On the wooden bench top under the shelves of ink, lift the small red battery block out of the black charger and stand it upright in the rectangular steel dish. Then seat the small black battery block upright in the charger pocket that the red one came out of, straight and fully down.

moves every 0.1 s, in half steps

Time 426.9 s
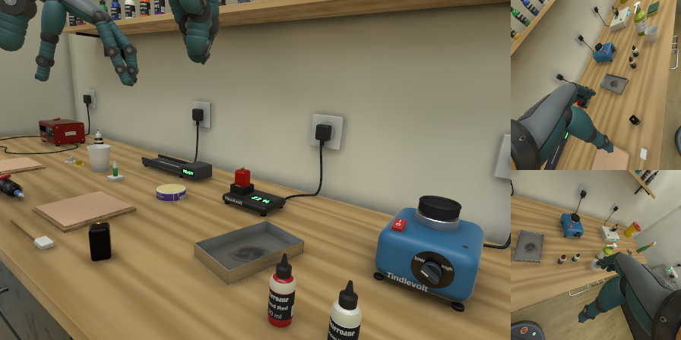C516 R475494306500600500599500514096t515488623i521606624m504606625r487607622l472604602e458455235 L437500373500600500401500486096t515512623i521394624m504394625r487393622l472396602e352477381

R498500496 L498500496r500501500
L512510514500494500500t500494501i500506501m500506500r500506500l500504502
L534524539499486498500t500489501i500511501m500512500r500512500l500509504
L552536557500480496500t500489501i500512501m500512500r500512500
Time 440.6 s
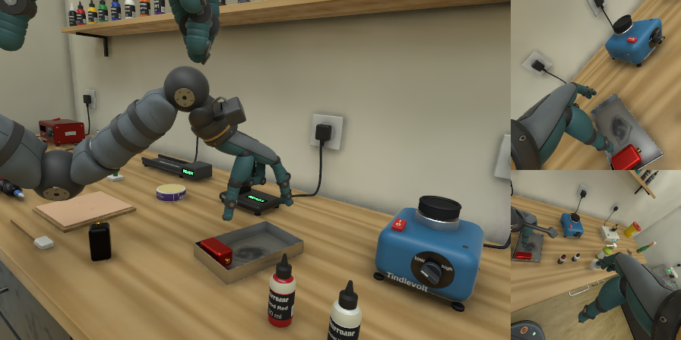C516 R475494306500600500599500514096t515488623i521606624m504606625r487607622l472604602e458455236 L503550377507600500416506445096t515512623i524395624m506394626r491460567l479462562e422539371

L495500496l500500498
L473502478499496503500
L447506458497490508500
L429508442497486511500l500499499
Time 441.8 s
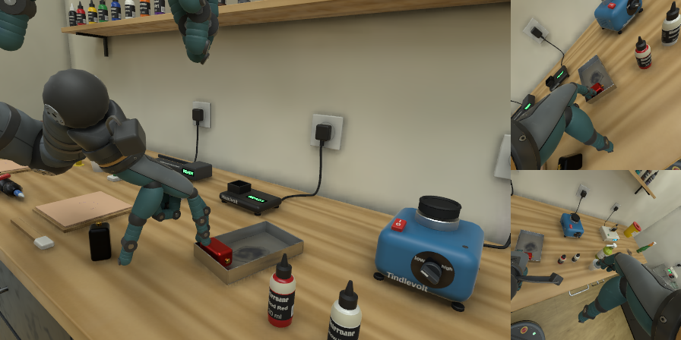C516 R475493306500600500599500514096t515488623i521606624m504606625r487607622l472604602e458455236 L471557351495600496426494433096t515512623i524394624m506394626r491460567l479461560e413532382

L493526495e488494508
L509512509
L515502517500502500500
L516498519500506500500
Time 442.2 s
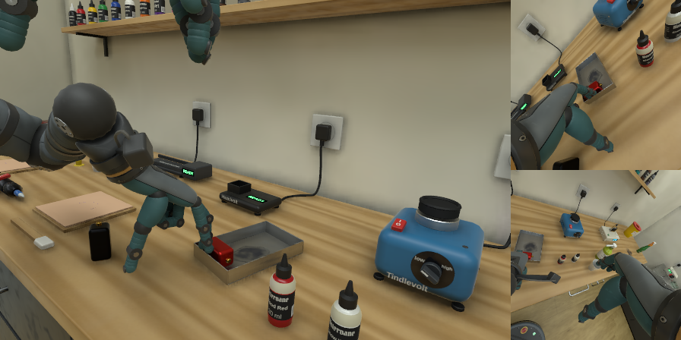C516 R475494306500600500599500514096t515488623i521606624m504606625r487607622l472604602e458455236 L473560353495600496426493433096t515512623i524394624m506394626r491460567l479461560e411531384

L514498522500514500500
L509498527500524500500
L508498528500530500500
L508498529500530500500
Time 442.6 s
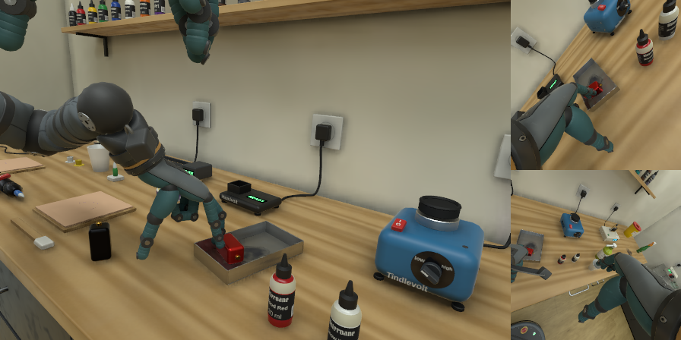C516 R475494306500600500599500514096t515488623i521606624m504606625r487607622l472604602e458455236 L475560360494600496415493448096t515512623i524394624m506394626r491460567l479461560e406525388

L512498528500530500500e474478516
L513498525502530499500t500498501e479484511
L509484518506522499500t500489502i500505501m500506500
L503462505513510503500t500483501i500511501m500511499
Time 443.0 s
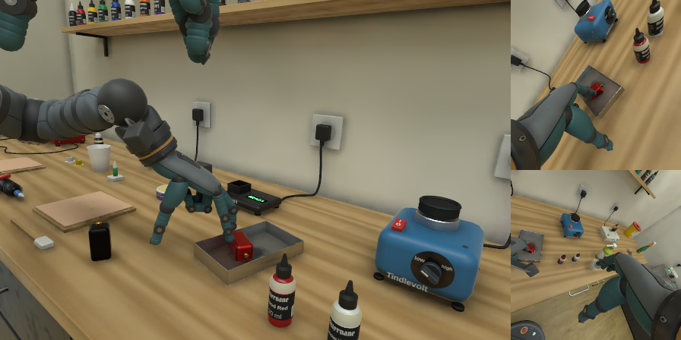C516 R475494306500600500599500514096t515488623i521606624m504606625r487607622l472604602e458455236 L478558365493600501407493465094t515506624i524398625m506397626r491460567l479461560e401521391

L508458498522502507500t500486501i500512501m500511500
L519470497531500509500t500491500i500511500m500511500
L530482500537502510500t500490500i500511500m500512500
L533492503537502510500t500494500i500511500m500512500
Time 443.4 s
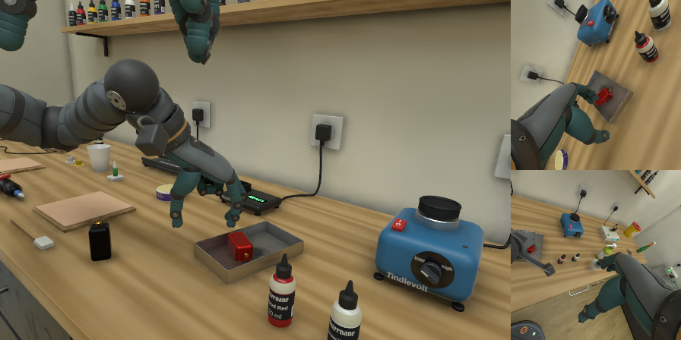C516 R475494306500600500599500514096t515488623i521606624m504606625r487607622l472604602e458455235 L482552366487597521407495465068t515493625i523411626m506410625r491460567l479461560e414523387

L533498503537500510500t500495500i500504500m500506500
L531502504537500510500t500497500i500504500m500505500
L533504503537502510500t500496500i500501500m500502500r500499499
L533506503539502509500t501483498i500508499m500508498r500500498l500500498
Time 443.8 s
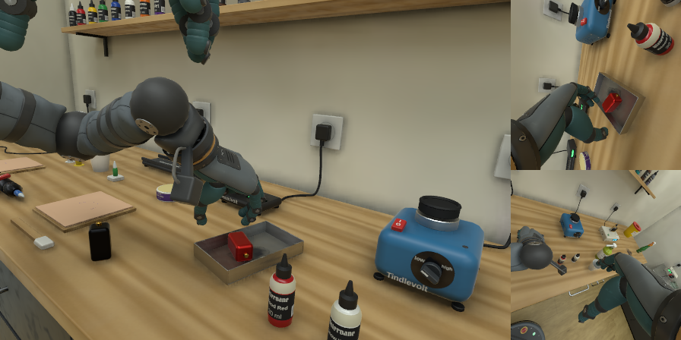C516 R475494306500600500599500514096t515488623i521606624m504606625r487607622l472604602e458455236 L490552369479584550407497464053t515486625i523418626m506418625r491460566l479461560e427524380

L533508503538502508500t500499500i500501500m500502500r499500500l500501500
L532508506536502508500t501486498i500509499m500508499r500500498l500500499
L522506504526502507500t499508500i500498500m500498501r500500501l500500501
L509502500513502503500
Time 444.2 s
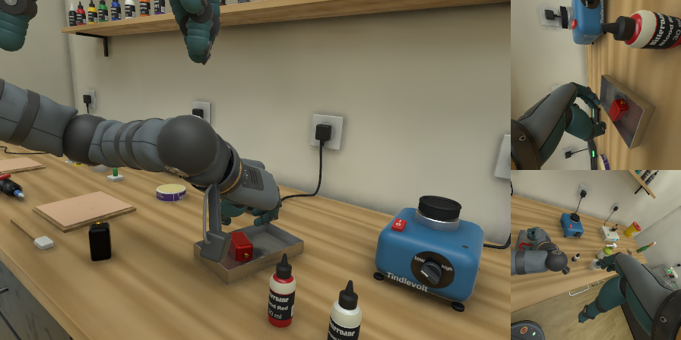C516 R475494306500600500599500514096t515488623i521606624m504606625r487607622l472604602e458455236 L496553370475569567406500465041t515479624i524423625m506423625r490460565l479461559e435524373

hold
hold
hold
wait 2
L501500497
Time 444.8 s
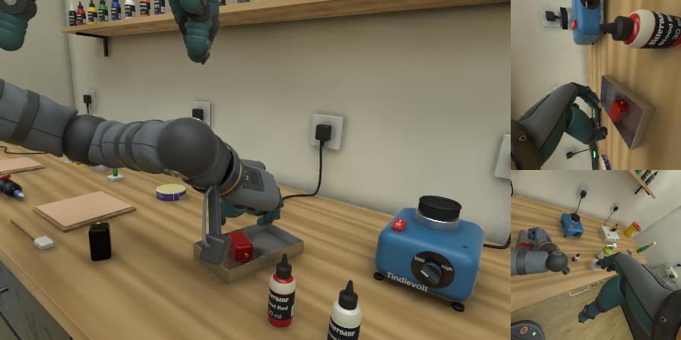C516 R475494306500600500599500514096t515488623i521606624m504606625r487607622l472604602e458455236 L496553371475569568406500465051t514486624i524420625m506420625r490460566l479461560e435524373

hold
hold
L498500496
hold
L498502496
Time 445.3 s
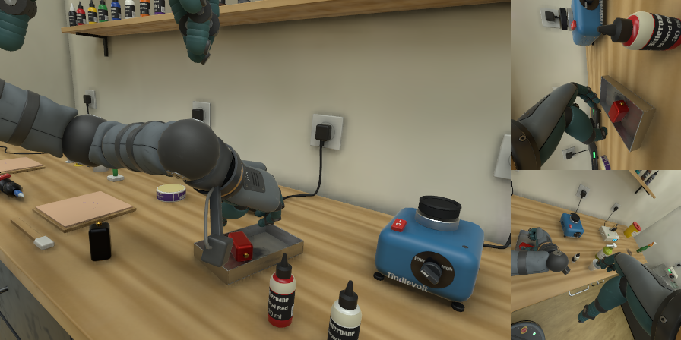C516 R475494306500600500599500514096t515488623i521606624m504606625r487607622l472604602e458455236 L497554370475569568406500465051t514486624i524420625m506420625r490460566l479461560e435524372

L497518499498498501500
L497536499t501496500i500503500m500503500
L497544499t501494500i500505500m500505500
L497540499
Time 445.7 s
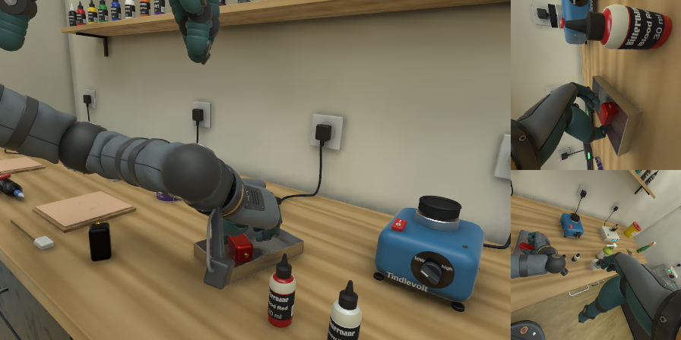C516 R475494306500600500599500514096t515488623i521606624m504606625r487607622l472604602e458455236 L497561371474569567407499464044t515482624i524423625m506424625r490460566l479461560e434527372

L499530498t500496500i500505500m500505500
L499520498t500499500i500501500m500501500
L496510497t500491499i500504500m500504499r500499498l500500499
Lt500501500i501500500m501500500r500499500l501500500
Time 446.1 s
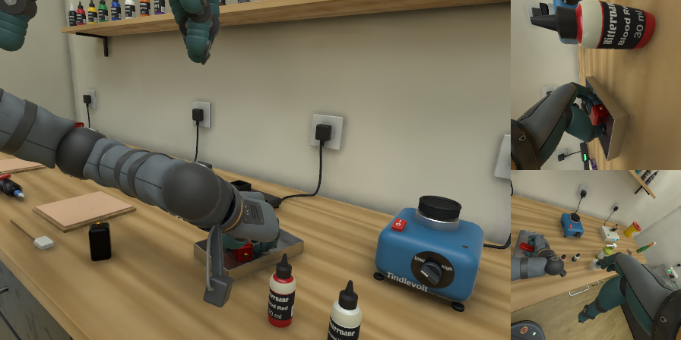C516 R475494306500600500599500514096t515488623i521606624m504606625r487607622l472604602e458455236 L497566371474570567407500464035t515477624i524427625m506428625r490460565l478461559e433529371

Lt500492499i500505499m500505499r500500499l500500499
L499498498t501488498i499508499m500508499r500500497l501500497
Lt502480495i499511498m500511497
Lt502480494i499511498m500511497
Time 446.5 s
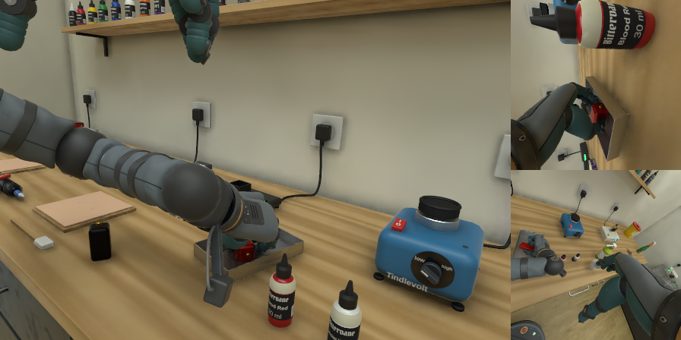C516 R475494306500600500599500514096t515488623i521606624m504606625r487607622l472604602e458455236 L497565371474570567407500464025t516472623i524431625m507432624r490460562l479461556e433529371

Lt502479493i499512497m500512496r500500497l501500498
Lm499512496l500500498
Lr500500497l500500498
Lt501479493r500500497l500500498
Ll500499498
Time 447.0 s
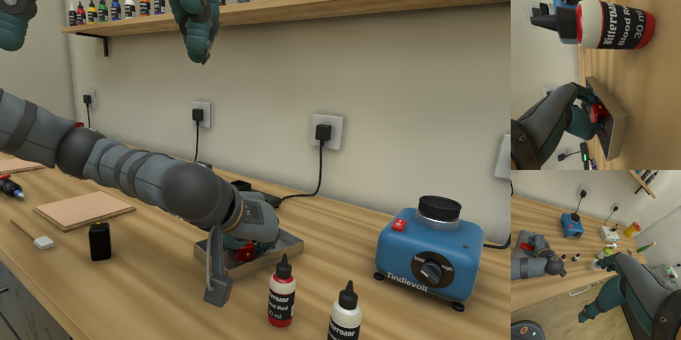C516 R475494306500600500599500514096t515488623i521606624m504606625r487607622l472604602e458455236 L497565371474570567407500464025t516472623i524432625m506433625r491460560l479461554e433529371

hold
Lr499499498l500499498
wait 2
L497496499
Lr500498499l500499499
hold
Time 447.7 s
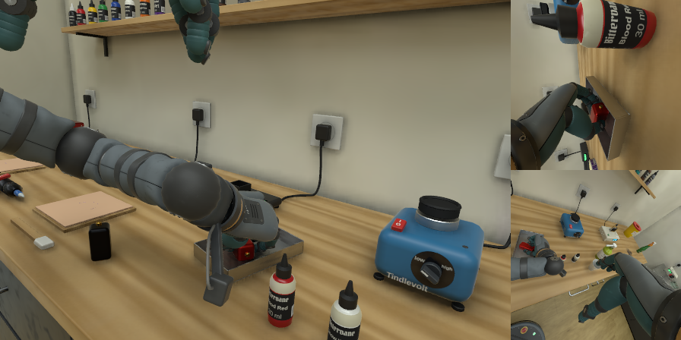C516 R475494306500600500599500514096t515488623i521606624m504606625r487607622l472604602e458455236 L497565371474570567407500464025t516472623i524432625m506433625r490458556l478459551e433529371

hold
L499480498494498497500
L497466499485498492500e498482517
L496468500475500491500
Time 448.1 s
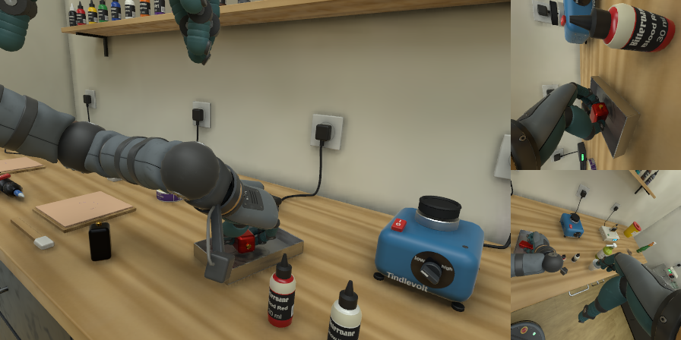C516 R475494306500600500599500514096t515488623i521606624m504606625r487607622l472604602e458455236 L497561371476576561407500464025t516472623i524432625m506433625r490457556l478458551e432527373

L496478502469500489500
L496484502467500488500
L496484502467500488500
L496484502469500487500
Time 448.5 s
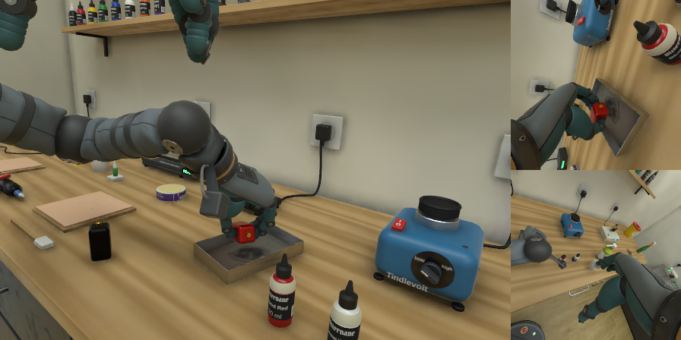C516 R475494306500600500599500514096t515488623i521606624m504606625r487607622l472604602e458455236 L497558371484590540407499464025t516472623i524432625m506433625r490457556l478458551e427525379

L497484504469500487500
L496486502467500488500
L496486502466500486500
L497486504468500485500
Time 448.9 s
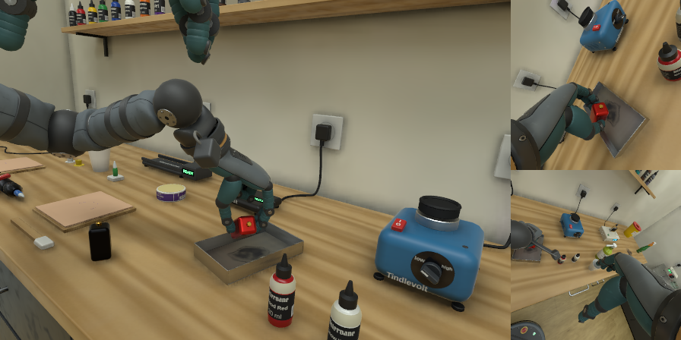C516 R475494306500600500599500514096t515488623i521606624m504606625r487607622l472604602e458455236 L497556371494599516407500464025t516472623i524432625m506433625r490457556l478458551e419524384

L496486505469500487500
L496486502467500488500
L496486502467500488500
L497488504467498488500
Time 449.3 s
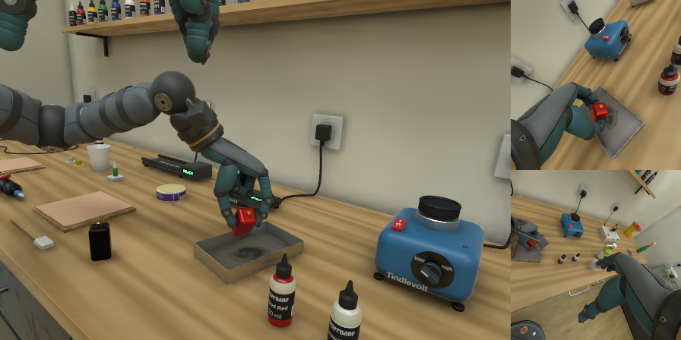C516 R475494306500600500599500514096t515488623i521606624m504606625r487607622l472604602e458455236 L497553371503599490407499464025t515472623i524432625m506433625r490457556l478458551e411523388

L499488503469498487500
L501490502469500487500e472492510
L501490502467500488500
L503494501467500488500
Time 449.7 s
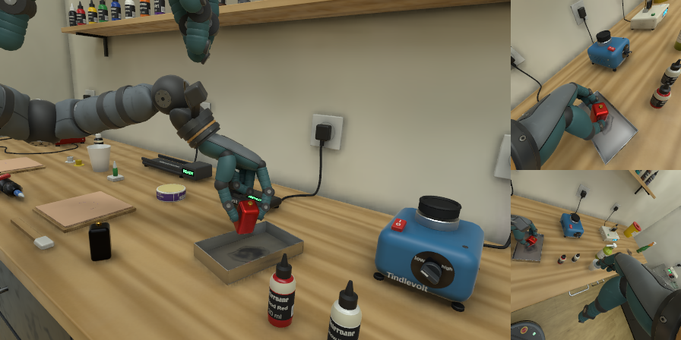C516 R475494306500600500599500514096t515488623i521606624m504606625r487607622l472604602e458455235 L498551371512593466407499464025t515472623i524432625m506433625r490457556l478458551e405521391

L504498500468500485500
L504502500468500485500
L504506500467500488500
L506508499467500488500
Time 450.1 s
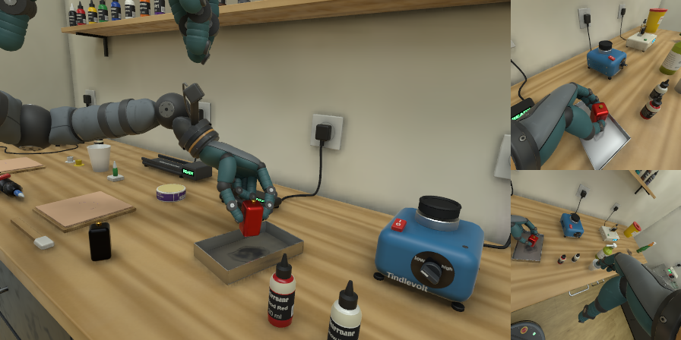C516 R475494306500600500599500514096t515488623i521606624m504606625r487607622l472604602e458455235 L500551371520582446407499464025t515472623i524432625m506433625r490457556l478458551e400524390

L506508499471500488500
L502504499483500493500
hold
hold
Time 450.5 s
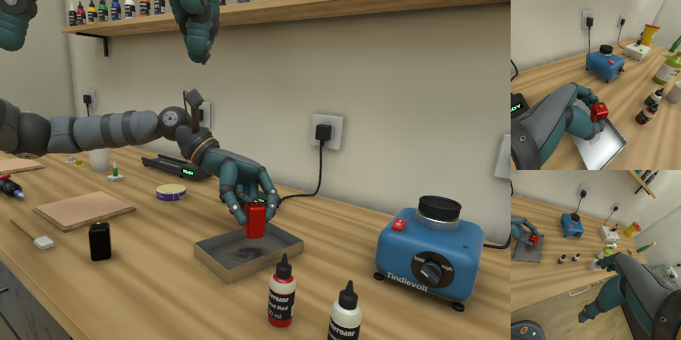C516 R475494306500600500599500514096t515488623i521606624m504606625r487607622l472604602e458455235 L501552371525572435407499464025t515472623i524432625m506433625r490457556l478458551e399527389

L496498497500500500500
hold
hold
L496526493501500497500
L495550491
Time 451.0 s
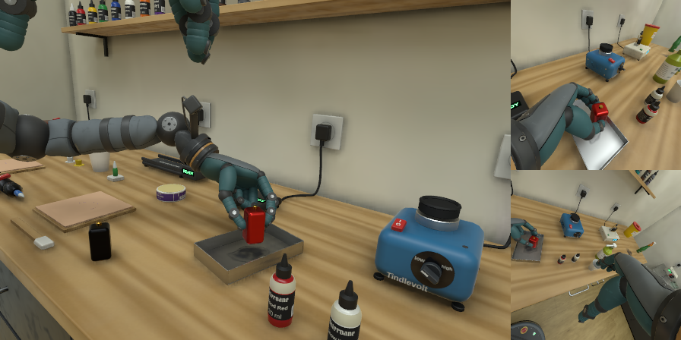C516 R475494306500600500599500514096t515488623i521606624m504606625r487607622l472604602e458455235 L500556370525572435407500464025t515472623i524432625m506433625r490457556l478458551e399528388

L496550493
L496534497t501484495i499509498m500509497
L496516497t500495499i500503500m500503500
Lt500501500i500499500m500499500
